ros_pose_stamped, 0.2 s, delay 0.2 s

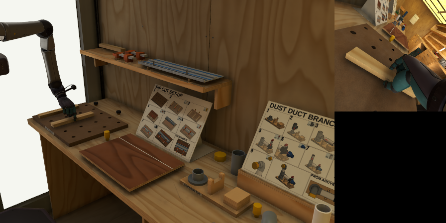R 468 6 42, 0 -21 -98, 0 -98 21, 21, tips 16 23 124, 15 71 126, 6 45 62, -10 43 56, -22 42 51. Base. Camera -320 -1731 811, 62 70 -37, 75 -66 -1
pose: {position: {x: 0.4678, y: 0.0056, z: 0.0418}, orientation: {x: 0.995, y: -0.002, z: 0.000, w: 0.103}}
gripper: {position: 0.0206}
thumb: {thumb_x: 0.0155, thumb_y: 0.0226, thumb_z: 0.1241}
index: {index_x: 0.0153, index_y: 0.0714, index_z: 0.1256}
middle: {middle_x: 0.0062, middle_y: 0.0451, middle_z: 0.0622}
ring: {ring_x: -0.0099, ring_y: 0.0432, ring_z: 0.0561}
little: {little_x: -0.0217, little_y: 0.0415, little_z: 0.0506}
base: {forward: 0.0000, left: 0.0000, turn_left: 0.000}

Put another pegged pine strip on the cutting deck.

pose: {position: {x: 0.4677, y: 0.0056, z: 0.0401}, orientation: {x: 0.995, y: -0.002, z: 0.000, w: 0.104}}
gripper: {position: 0.0306}
thumb: {thumb_x: 0.0152, thumb_y: 0.0133, thumb_z: 0.1243}
index: {index_x: 0.0151, index_y: 0.0796, index_z: 0.1256}
middle: {middle_x: 0.0062, middle_y: 0.0446, middle_z: 0.0647}
ring: {ring_x: -0.0099, ring_y: 0.0424, ring_z: 0.0575}
little: {little_x: -0.0215, little_y: 0.0410, little_z: 0.0521}
base: {forward: 0.0001, left: -0.0002, turn_left: 0.000}
